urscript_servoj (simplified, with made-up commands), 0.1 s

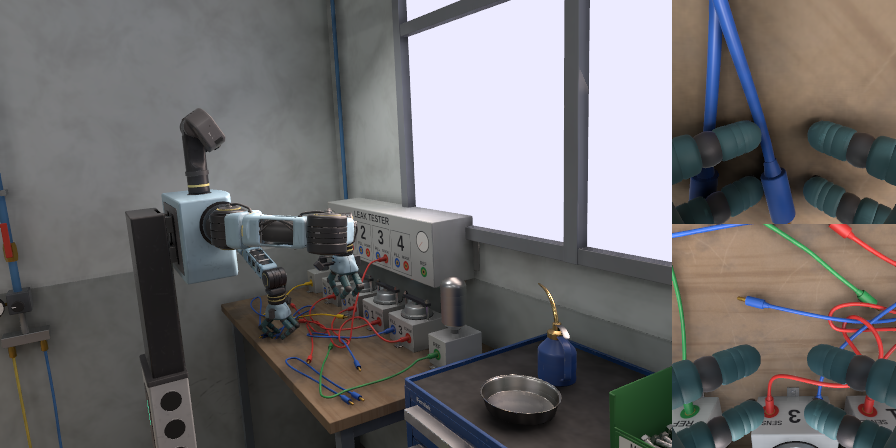R joints 88 59 -96 122 86 -84 -27, 398 -201 200, -1 0 -100, 1 100 0, 23, tips 18 -20 109, 19 20 109, -19 20 109, -19 -20 109. L joints 52 42 -101 117 45 -74 -144, 292 117 -7, 1 1 -100, 65 -76 0, 23, tips 19 20 109, 19 -19 109, -19 -20 109, -19 19 109. Torso joints 825. Base. Camera -235 -1498 674, 42 89 -17, 89 -44 -7
right: servoj([1.5393, 1.0298, -1.6743, 2.1241, 1.4938, -1.4747, -0.4654])
right: rq_move(202)
right: set_thumb([0.018, -0.020, 0.109])
right: set_index([0.019, 0.020, 0.109])
right: set_middle([-0.019, 0.020, 0.109])
right: set_ring([-0.019, -0.020, 0.109])
left: servoj([0.9060, 0.7264, -1.7715, 2.0380, 0.7886, -1.2869, -2.5095])
left: rq_move(202)
left: set_thumb([0.019, 0.020, 0.109])
left: set_index([0.019, -0.019, 0.109])
left: set_middle([-0.019, -0.020, 0.109])
left: set_ring([-0.019, 0.019, 0.109])
set_torso([0.825])
set_base([0.000, 0.000, 0.0000])

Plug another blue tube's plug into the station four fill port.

right: rq_move(203)
right: set_middle([-0.019, 0.019, 0.109])
left: servoj([0.8988, 0.7341, -1.7783, 2.0379, 0.7747, -1.2753, -2.5076])
left: rq_move(203)
left: set_thumb([0.019, 0.020, 0.108])
left: set_index([0.019, -0.020, 0.109])
left: set_middle([-0.019, -0.020, 0.110])
set_base([0.000, 0.000, 0.0001])
